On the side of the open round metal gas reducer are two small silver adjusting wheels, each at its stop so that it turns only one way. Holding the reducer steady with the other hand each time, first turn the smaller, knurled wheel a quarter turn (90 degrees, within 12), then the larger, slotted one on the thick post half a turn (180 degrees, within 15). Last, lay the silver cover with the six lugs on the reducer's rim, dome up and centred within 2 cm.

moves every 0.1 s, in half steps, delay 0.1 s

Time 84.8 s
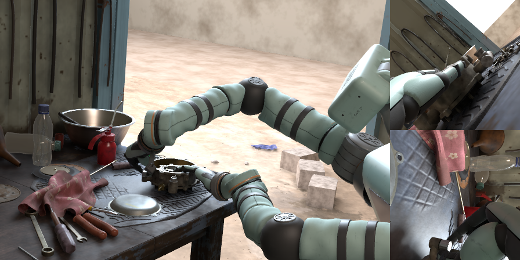C514 R478621630531579553414500551004t515527603i513549604m505538553e540572645 L507630623459578547552562441020t558426573i526397595m505390602e548608515

R499498498
Rt499499500
hold
hold
R501500497
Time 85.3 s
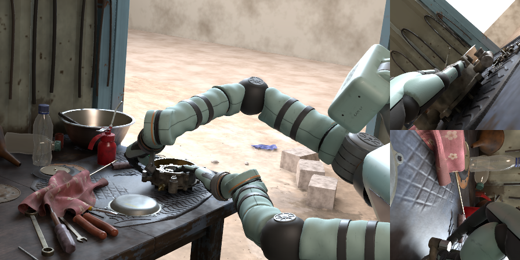C514 R478621630531579553414500550004t515527603i513550604m505538553e540571644 L507630623459578547552562441020t558426573i526397595m505391602e548608515

R503500497
hold
Rt501500500 Li497533509
Lm501501501
hold
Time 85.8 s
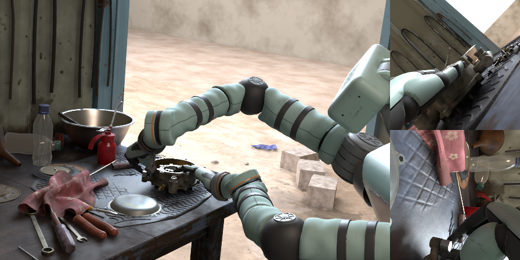C514 R478621630531579553414500551004t515527603i513551605m505538553e540571644 L507630623459578547552562441020t558426573i526397595m505391602e548608515

Rt498499502i500502501m500499510
Rt498501502
hold
Rt498504500i500501500 Lm500501500
Rt498505500
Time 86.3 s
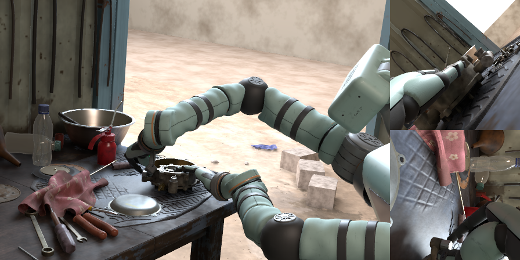C514 R478621629531579553414500550004t514528605i513553606m506536562e540571644 L507630623459578547552562441020t558426573i526397595m505390602e548608515

Rt499505500 Lm499502500
Rt500504499i501494499
Rt501514494i502484495m500500498
Rt502523488i504475489m500500497
Rt501519491i503481492 Lm500501501
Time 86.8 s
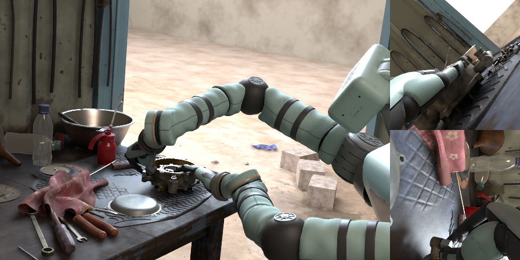C514 R479621630531579553414500550000t513532604i513550605m506537562e540571644 L507630623459578547552562441020t558426573i526396595m505391601e548608515

R499498498t501511495i502490496m500500497 Lm500500501
Rt501513495i502487495m500500497
Rt501511496i502490496
Rt501514495i502487495m500500497
Rt502517493i503485494
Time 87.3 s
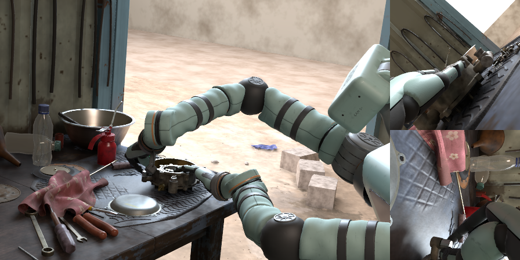C514 R479621630531579553414500550000t513532604i513550605m506537558e540571644 L507630623459578547552562441020t558426573i526397595m505390602e548608515

Rt502520491i503482492m500500497
Rt503522490i504480491
R499498498500502500500t503525487i505476488m500500498
R497498499500510500500m500501498 Li498533509
R498498501500520500500
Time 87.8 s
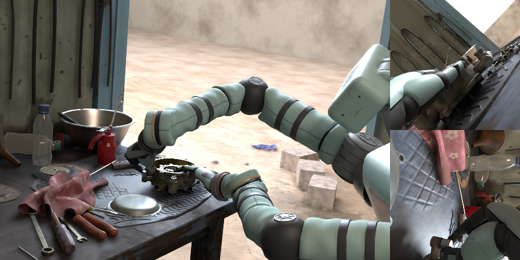C514 R479621630532579553415500552000t513532604i513550605m506537554e540571644 L507630623459578547552562441020t558426573i526397595m505390602e548608515

R498498501500526500500
R497498499500524500500
R497496499500514500500t503519492i503483493m500500499
Rt504520491i503481492
Rt505523489i504479490 Lm499502500
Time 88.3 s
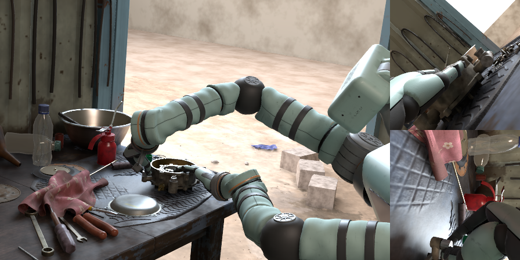C514 R478621630541579546425500566000t512532604i513549605m506538553e537570639 L507630623459578547552562441020t558426573i526396595m505390602e548608515

Rt505522490i503481491
R499500498500502500500t504525488i501478489
R499498498500512500500t504526487i503477488
R497498499500520500500t505526487
R498498501500524500500 Lm500500501
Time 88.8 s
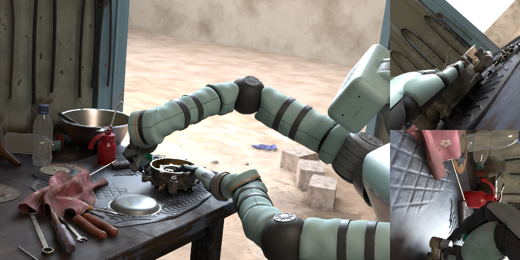C514 R479621630543579544429500570000t512532604i514549604m506538552e536570638 L507630623459578547552562442020t558426573i526397595m504391601e548608515

R497496499500524500500
R497496497500516500500
hold
hold
R495496498500510500500
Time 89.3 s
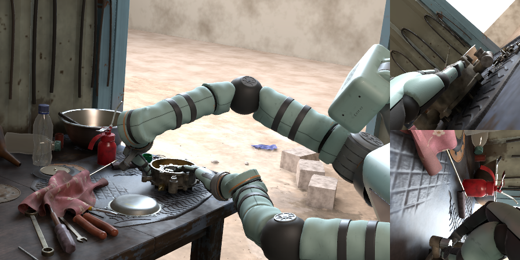C514 R479621630549579538439500579000t512533604i514548604m506538552e534569633 L507630623459578547552562442020t558426573i526396595m505390602e548608515

R495496498500520500500 Lm500501501
R495496498500524500500
R496496500500524500500
R496496500498516501500t507526487i504479490
hold
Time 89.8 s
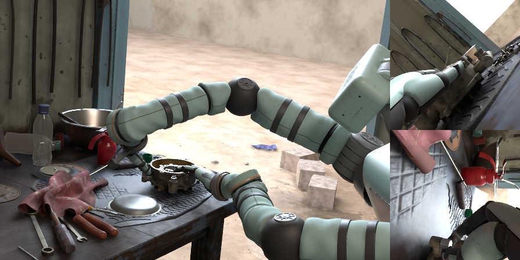C514 R479621630555579528454500589000t511533604i514547604m506538552e532569628 L507630623459578547552562442020t558426573i526396595m505390602e548608515

R497496497
hold
Rt506520491i503484493 Lm500502500
Rt502507498i501494498
Rt500499500i500501500
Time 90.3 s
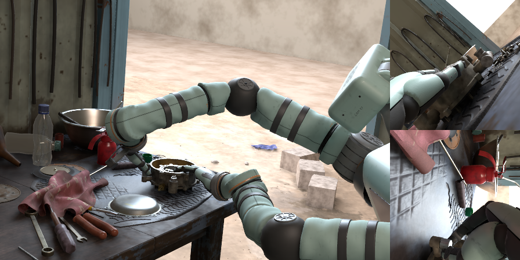C514 R479621630555579527455500589000t511532604i514548604m506538552e532569627 L507630623459578547552562442020t558426573i526397595m505391602e548608515

Rt500499500i500501500
Rt501499500i500501500
Rt501499499i500501499
Rt501499499i500501499
Lm500501501
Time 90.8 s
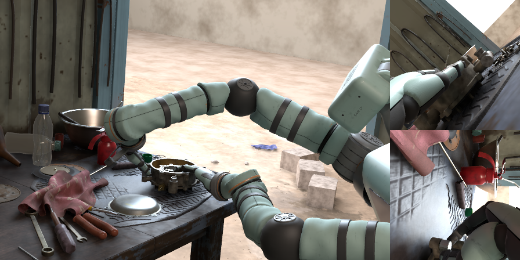C514 R478621630555579527455500589003t511529604i513551605m506538552e532569627 L507630623459578547552562441020t558426573i526396595m505391601e548608515

Rt500499500 L500520500
hold
Rt501497501i499502501m500499509
Rt502500500i500501501m499499510
Rt502505499i501497500m500499507 Lm499501501
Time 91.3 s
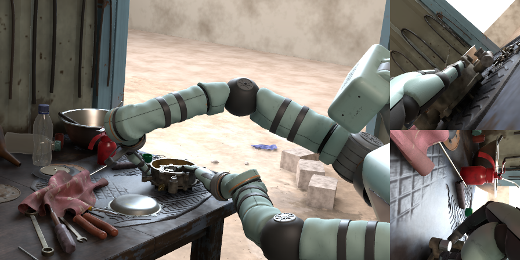C514 R478621630555579527455500589005t511528604i513552604m506537553e532569627 L507630623459578547552562441020t558426573i526396595m505391602e548608515

Rt501498500i500500501m500500504
Rt500497501m500500502 Li497533509
hold
R497500499
hold
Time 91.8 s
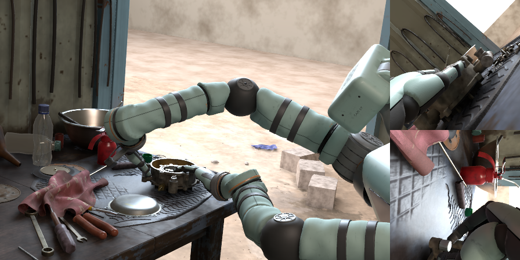C514 R478621630555579527455500589007t513525605i513553606m505536562e532569627 L507630623459578547552562441020t558426573i526396595m504390602e548608515

R500500500
hold
hold
hold
R499500498
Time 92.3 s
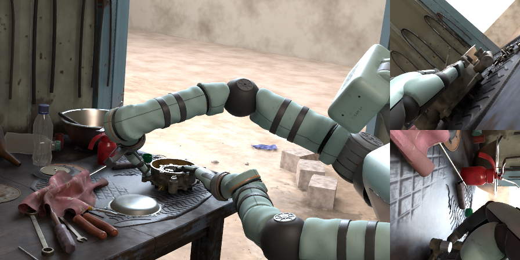C514 R478621630555579527455500589007t513525605i513553606m505536563e532569627 L507630623459578547552562441020t558426573i526396595m504390602e548608515

Lm500501500
hold
R500498500
hold
hold
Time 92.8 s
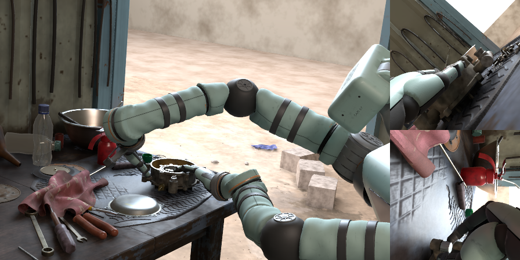C514 R478621629555579527455500589007t513525605i513553606m505536563e532569626 L507630623459578547552562441020t558426573i526396595m505391601e548608515

Lm500501501
Rt500504500i500495500
Rt500506500i501493500
Rt500506500i501493500
Rt500506500i500498499
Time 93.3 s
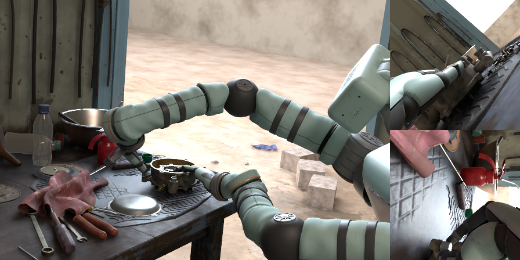C514 R478621629555579527455500589003t513528605i513551607m505536563e532569626 L507630623459578547552562441020t558426573i526396595m505390602e548608515

Rt500506498i501490497
Rt502516494i504480492m500500498
Rt503525488i506471486m500500497
Rt503527486i506470484
Rt503528486i506470484m500500497
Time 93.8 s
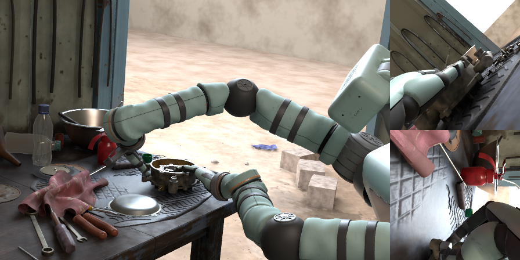C514 R478621629555579527455500589000t513530605i513548606m505536561e532569627 L507630623459578547552562441020t558426573i526396595m505391602e548608515

Rm500500497
hold
Rt504527487m500500497
hold
hold
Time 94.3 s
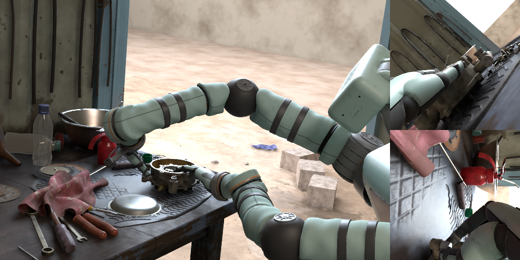C514 R478621630555579527455500589000t513531604i513548606m505537557e532569627 L507630623459578547552562441020t558426573i526396595m505391602e548608515

R498498496500488500500m500500498
R498498496500476500500 Li497532510
R500498496500472500500
R499500494500474500500m500501498 Lm500502500
R498500496499484498500 L500520500
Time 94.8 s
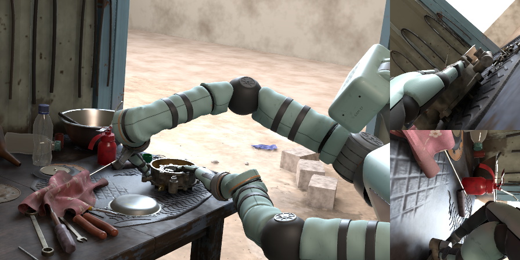C514 R478621629549579536441500581000t514531604i513548606m505537554e533569631 L507631623459578547552562441020t558426573i526396595m505390602e548608515

Li497533510
R499498498500498500500
Lm500501501
Li497534510
R499500498500498500500
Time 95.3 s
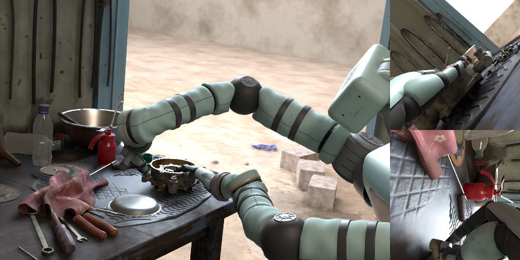C514 R478621629548579539437500578000t514531604i513548606m505538553e534569633 L508631623459578547552562441020t558426573i526396595m505391601e548608515

R501500497500488500500e500512511
R504498498500478500500 Lm500502502
R502500499500474500500 Li498535509
R501500497500474500500
R501500497499484498500t500524489i505472486
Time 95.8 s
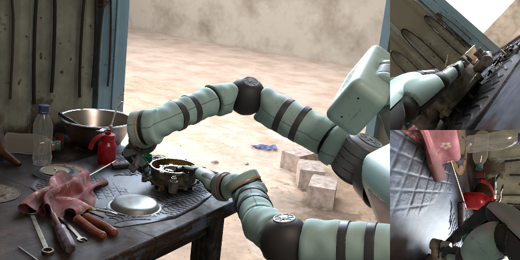C514 R478621629541579546426499567000t515531604i513549606m505538553e536570637 L507630622459578547552562441020t558426573i526396595m505390602e548609515

Rt500526487i506470483
R499500498
Ri506469483
R500500500500498500500
R501500497500488500500 Lm500502500
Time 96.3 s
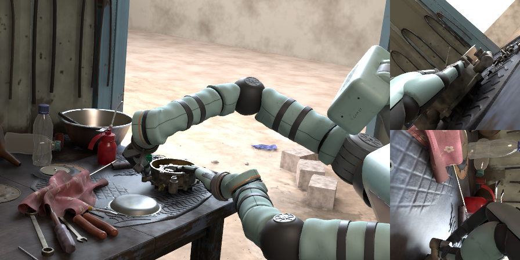C514 R478621629539579548423500564000t515531604i513549606m505538553e537571639 L507630623459578547552562442020t558426573i526397595m505391602e548609515

R501500497500476500500
R501500497498472501500 Lm499501500
R501500497500474500500
R501500497500484500500t499525488 Li497534509
hold
